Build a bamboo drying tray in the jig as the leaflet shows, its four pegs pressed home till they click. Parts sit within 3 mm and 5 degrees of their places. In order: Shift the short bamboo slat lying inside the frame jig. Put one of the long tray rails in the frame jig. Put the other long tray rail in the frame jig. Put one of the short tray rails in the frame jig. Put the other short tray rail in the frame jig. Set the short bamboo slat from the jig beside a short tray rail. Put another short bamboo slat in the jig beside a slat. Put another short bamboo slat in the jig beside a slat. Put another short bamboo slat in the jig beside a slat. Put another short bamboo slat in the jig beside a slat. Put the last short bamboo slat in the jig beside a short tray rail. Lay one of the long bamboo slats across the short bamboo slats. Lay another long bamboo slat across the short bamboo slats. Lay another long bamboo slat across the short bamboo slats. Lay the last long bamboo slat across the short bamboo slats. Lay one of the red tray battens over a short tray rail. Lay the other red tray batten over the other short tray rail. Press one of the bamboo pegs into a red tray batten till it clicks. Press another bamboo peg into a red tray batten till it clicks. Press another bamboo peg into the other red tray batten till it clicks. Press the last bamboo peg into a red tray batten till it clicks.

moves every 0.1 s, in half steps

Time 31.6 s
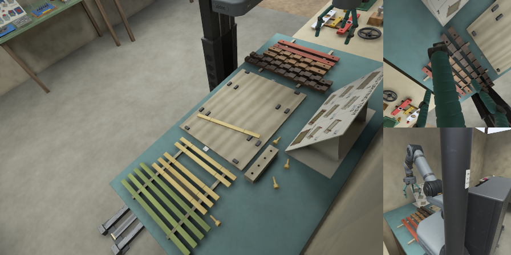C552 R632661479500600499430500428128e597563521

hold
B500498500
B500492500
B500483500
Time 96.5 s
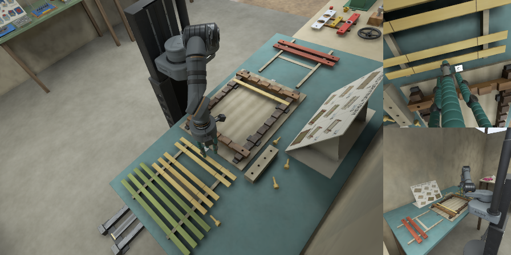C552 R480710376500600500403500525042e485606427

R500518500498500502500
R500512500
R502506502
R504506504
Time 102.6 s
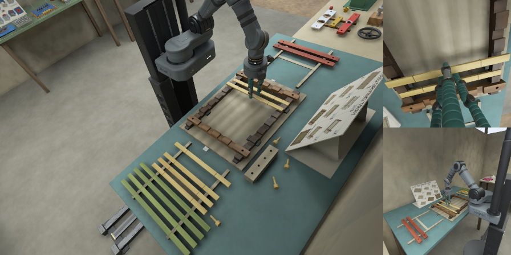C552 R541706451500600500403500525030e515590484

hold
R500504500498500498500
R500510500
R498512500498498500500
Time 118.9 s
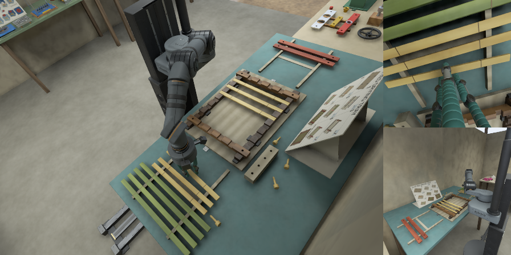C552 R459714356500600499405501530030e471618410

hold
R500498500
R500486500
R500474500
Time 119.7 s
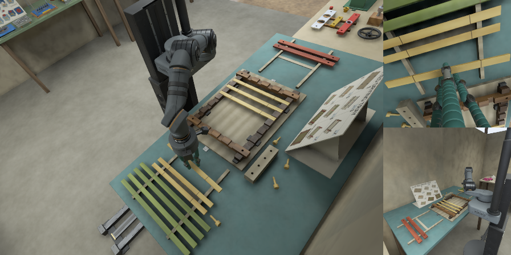C552 R464704362501600498404501530030e474611416

R564480577e548462570
R568492582502498502500
R567500584
R567500584504498500500
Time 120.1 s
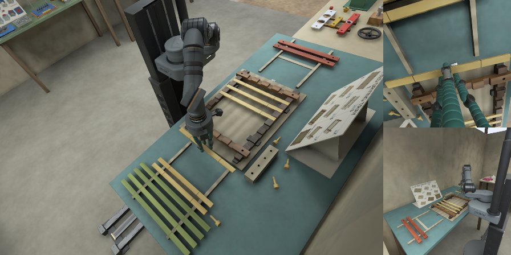C552 R479702380500600498404501529030e484603432

R567500584504496500500
R567500584
R567500584502498500500
R567498584502498500500
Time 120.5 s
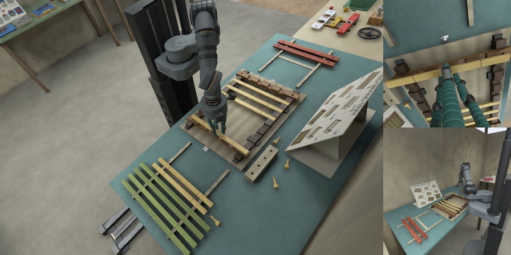C552 R494702398500600499404500526030e492596446

R568500582502498500500
R566500582502498500500
R566500582502498500500
R564500579502498500500e527490560
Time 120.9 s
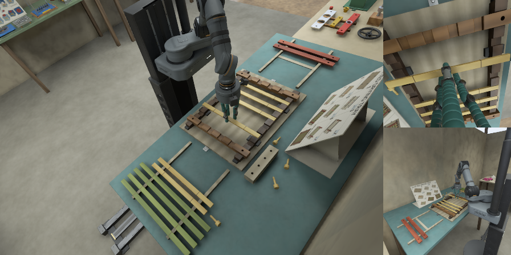C552 R509702417500600499403500525030e500591460

R558504573502498500500
R553510565
R540516547
R524518528
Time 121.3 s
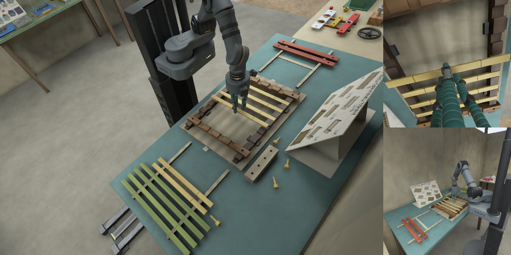C552 R519705429500600500403500525030e505590470

R511512513
hold
R500500500
hold
hold
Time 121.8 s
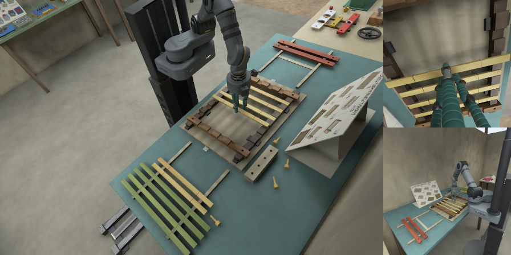C552 R520706430500600500403500525030e506591470

R498504498
R498510498498498498500
R498514498
R500514500498500500500
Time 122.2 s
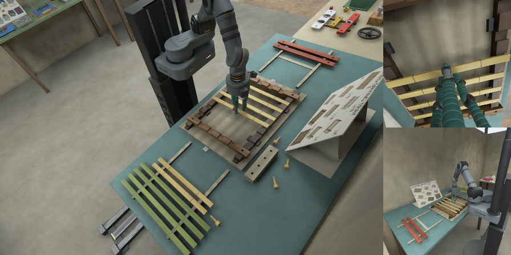C552 R520708430501600499403501524030e505592469

R500512500
R500512502
R500508500
R500504500500500500510
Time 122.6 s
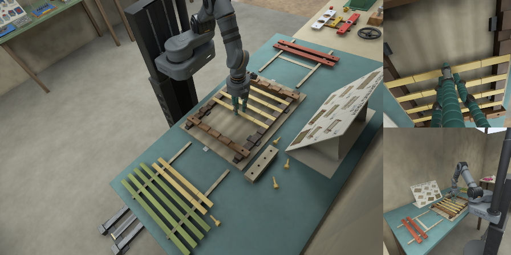C552 R520710430501600499403501524030e506593469

R500502500500500500509
hold
hold
hold
hold
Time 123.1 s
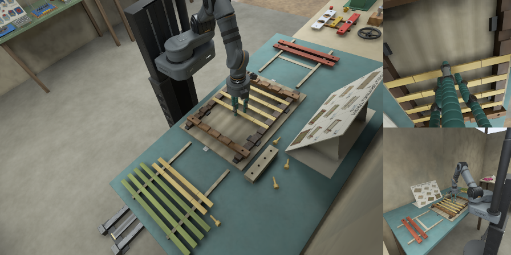C552 R520710430501600499403501524039e506593469

R500486500
R498472498
R493468491500500500503
R485474483
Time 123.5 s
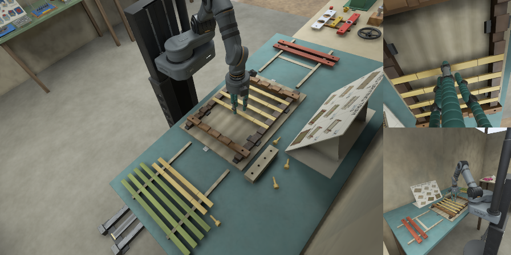C552 R519705429501600498403501524042e505591470

R469480459
R451486438
R440492427
R436498423
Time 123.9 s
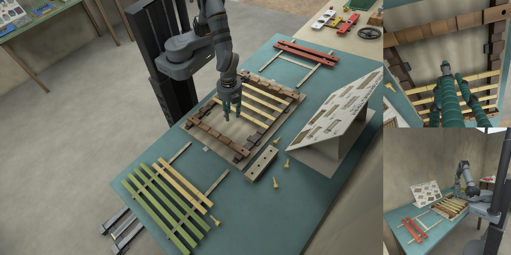C552 R508702415501600499403501524042e500591463

R434500420e469526443
R434500418500500500500e469526441
R434500422
R434500418
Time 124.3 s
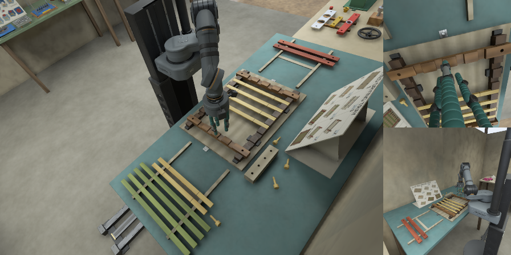C552 R495702399500600500403501524042e493596449

R434500420500502500500
R434502422
R434500420
R434500418
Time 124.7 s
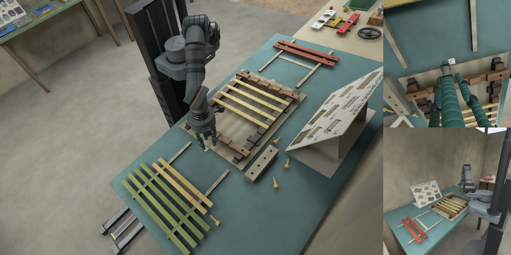C552 R478702379500600500403500525042e485601433

R434500420
R434502420
R436502423
R438506425
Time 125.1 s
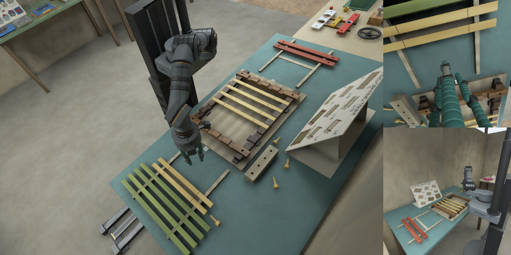C552 R465702364500600501403500525042e476608418

R443514431e456544444
R453524442
R471530464
R486530481
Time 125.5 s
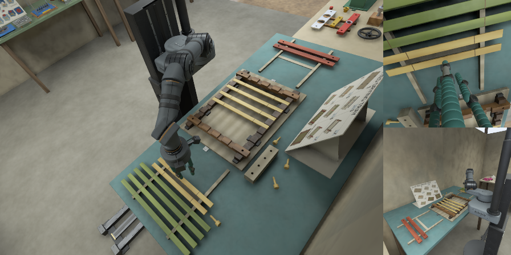C552 R455708351500600501403500525042e467617407

R497518492
hold
hold
hold
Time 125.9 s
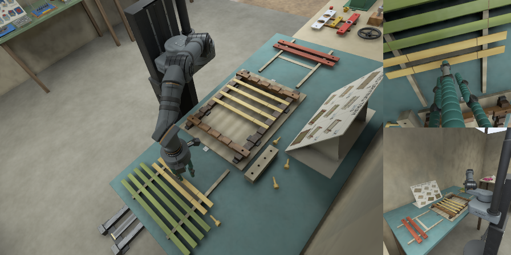C552 R454709351500600500403500525042e467619406

R500508500
R500516500500502502500
R500516500
R502510500
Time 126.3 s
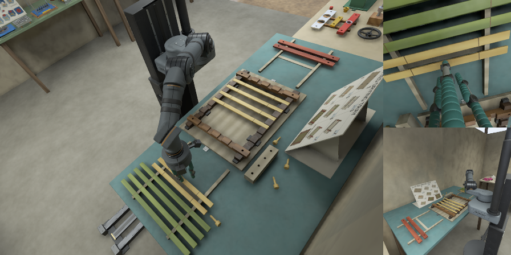C552 R454712351499600500403499526042e467620406

R502506502
R506504504
R509504509
R509504511
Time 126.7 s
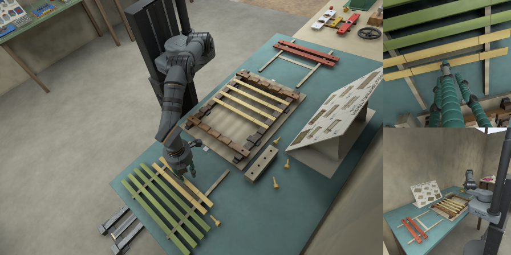C552 R455712352499600499403499526042e468620407

R507504509
R506504504
R504500504
R502496502
